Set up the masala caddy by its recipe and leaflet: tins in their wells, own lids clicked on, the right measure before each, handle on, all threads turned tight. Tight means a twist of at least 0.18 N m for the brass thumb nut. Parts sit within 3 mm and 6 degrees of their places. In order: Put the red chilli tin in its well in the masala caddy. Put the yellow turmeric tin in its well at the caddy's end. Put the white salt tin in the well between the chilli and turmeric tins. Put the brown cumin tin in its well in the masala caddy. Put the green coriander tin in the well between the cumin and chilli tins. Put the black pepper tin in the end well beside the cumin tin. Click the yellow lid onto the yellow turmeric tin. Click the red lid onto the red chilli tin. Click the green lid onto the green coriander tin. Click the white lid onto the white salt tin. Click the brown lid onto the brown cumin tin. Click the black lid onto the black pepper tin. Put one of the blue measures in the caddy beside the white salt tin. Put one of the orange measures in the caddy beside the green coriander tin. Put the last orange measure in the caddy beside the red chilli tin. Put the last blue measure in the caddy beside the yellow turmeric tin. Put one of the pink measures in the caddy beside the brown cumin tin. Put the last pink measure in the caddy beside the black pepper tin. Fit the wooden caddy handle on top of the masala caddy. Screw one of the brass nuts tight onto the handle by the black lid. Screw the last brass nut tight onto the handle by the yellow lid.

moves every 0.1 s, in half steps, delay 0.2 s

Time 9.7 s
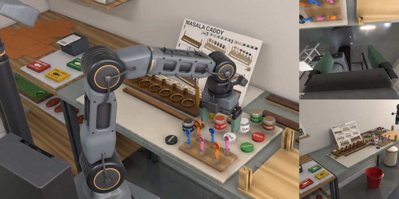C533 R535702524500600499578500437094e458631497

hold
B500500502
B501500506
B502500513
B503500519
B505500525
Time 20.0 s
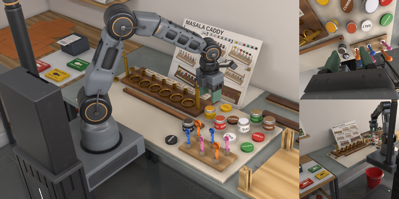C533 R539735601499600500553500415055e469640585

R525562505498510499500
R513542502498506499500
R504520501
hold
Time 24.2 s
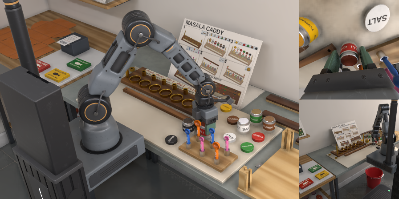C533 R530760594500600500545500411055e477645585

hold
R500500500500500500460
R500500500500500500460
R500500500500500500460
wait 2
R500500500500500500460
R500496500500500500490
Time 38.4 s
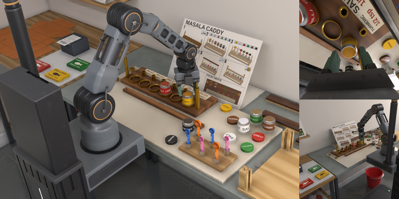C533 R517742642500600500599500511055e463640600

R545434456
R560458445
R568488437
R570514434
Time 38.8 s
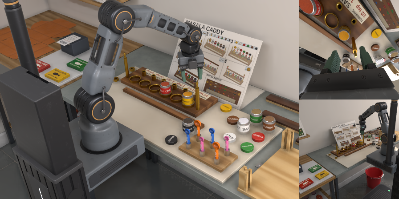C533 R527724632500600501599500511055e461637594

R570530434498500499500
R569538436
R567542439
R567546439
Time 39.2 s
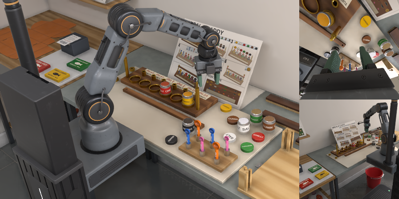C533 R542729618500600500599500511055e472642591

R567548439
R564548440
R564548440499502497500
R560546445
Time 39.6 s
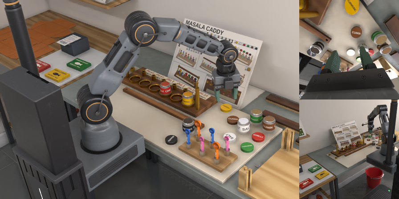C533 R557740604499600500599501511055e484650588

R542542461
R521534480
R507520493
hold
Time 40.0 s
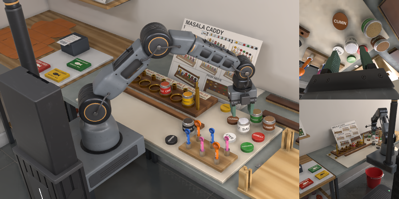C533 R566748596500600500600500510055e492659585

hold
R502500501500500500500
R502500501
hold
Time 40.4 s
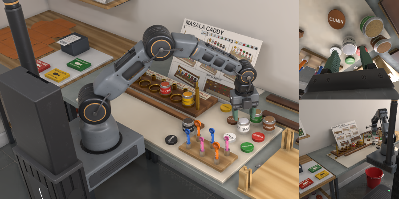C533 R566749595500600500600500510055e493659585

hold
R500516500
R500532500
R500536500
R498532499
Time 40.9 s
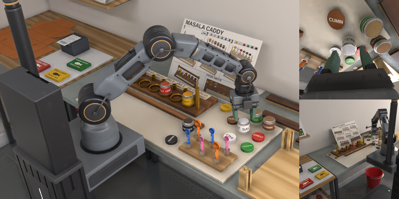C533 R567753595500600500600500510055e494661585

R500528500
R500522500
R500512500
hold
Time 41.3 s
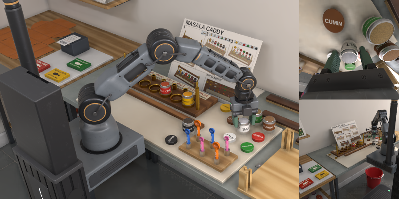C533 R566759595500600500600500510055e496664585

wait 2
R500500500500500500460
R500500500500500500460
R500500500500500500460
hold
R500500500500500500460
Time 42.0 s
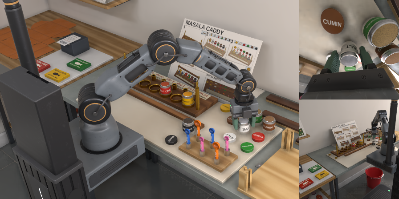C533 R566760595500600500600500510051e496664585

R500500500500500500490
R499486502500500500490
R499462504500500500490
R491446520
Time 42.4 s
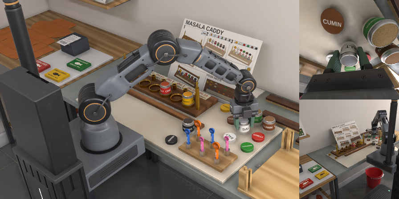C533 R566760595500600500600500510045e496663585

R474444548
R464452573
R459468584
R455482586
